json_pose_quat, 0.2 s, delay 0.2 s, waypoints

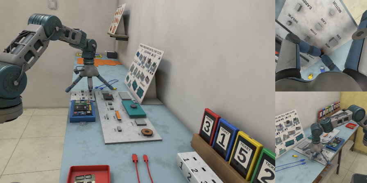R 618 144 11, 5 -7 -100, 35 93 -5, 10, tips 0 -14 127, 124 0 138, 0 14 128, -124 0 138. Camera 178 -834 389, 60 74 -31, 80 -60 11
{"arm": {"position": [0.618, 0.144, 0.011], "rotation": [0.031, 0.178, 0.983, -0.030], "gripper": 0.010, "thumb": [0.000, -0.014, 0.127], "index": [0.124, 0.000, 0.138], "middle": [0.000, 0.014, 0.128], "ring": [-0.124, 0.000, 0.138]}}

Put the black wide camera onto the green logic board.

{"arm": {"position": [0.618, 0.144, 0.009], "rotation": [0.029, 0.182, 0.982, -0.030], "gripper": 0.009, "thumb": [0.000, -0.013, 0.127], "index": [0.123, 0.000, 0.139], "ring": [-0.123, 0.000, 0.139]}}
